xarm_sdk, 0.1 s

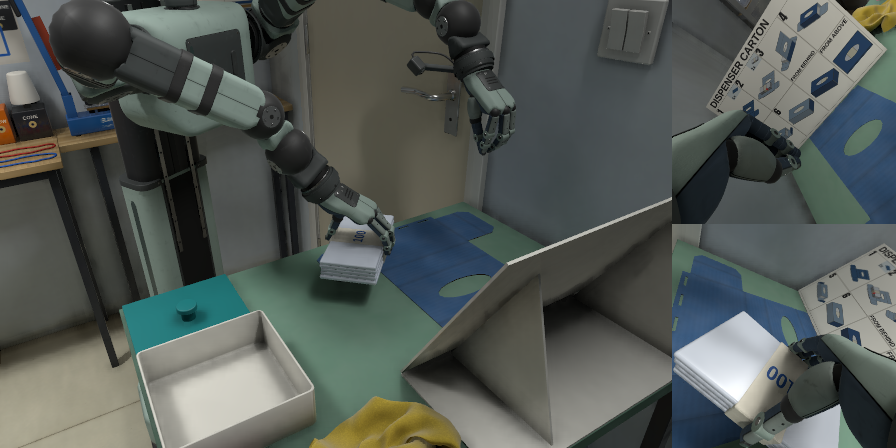R 512 -99 78, -7 19 -98, 95 33 -1, 81, tips 12 -13 102, 18 92 103, 3 91 105, -10 90 101. L 663 46 221, 1 2 -100, -88 48 0, 0, tips 12 -35 104, 18 -43 106, 3 -41 105, -10 -42 102. Base. Camera 895 -732 516, -49 72 -48, 84 55 -4
right.set_servo_cartesian([511.5, -99.1, 77.5, -179.5, -11.8, 109.0])
right.set_gripper_position(850)
right.move_thumb(12.1, -13.0, 102.3)
right.move_index(18.0, 92.0, 102.8)
right.move_middle(3.5, 90.8, 104.5)
right.move_ring(-10.2, 90.4, 101.3)
left.set_servo_cartesian([662.7, 45.6, 221.3, 179.7, 1.2, -118.4])
left.set_gripper_position(0)
left.move_thumb(12.1, -35.1, 103.9)
left.move_index(17.9, -42.5, 105.5)
left.move_middle(3.1, -40.9, 104.9)
left.move_ring(-10.3, -42.3, 102.3)
base.move(0.0, 0.0, 0.0)

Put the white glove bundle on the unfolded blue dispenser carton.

right.set_servo_cartesian([517.5, -68.7, 71.7, -179.5, -11.8, 99.5])
right.set_gripper_position(807)
right.move_thumb(12.0, 12.0, 107.3)
right.move_index(17.2, 77.1, 106.7)
right.move_middle(3.6, 85.2, 105.0)
right.move_ring(-9.7, 85.0, 102.7)
left.set_servo_cartesian([662.5, 45.4, 221.4, 179.7, 1.2, -118.4])
left.move_thumb(13.1, -38.9, 102.8)
left.move_index(17.1, -39.4, 104.4)
left.move_middle(3.2, -40.8, 104.2)
left.move_ring(-10.3, -42.8, 102.3)
base.move(0.0, 0.1, 0.0)
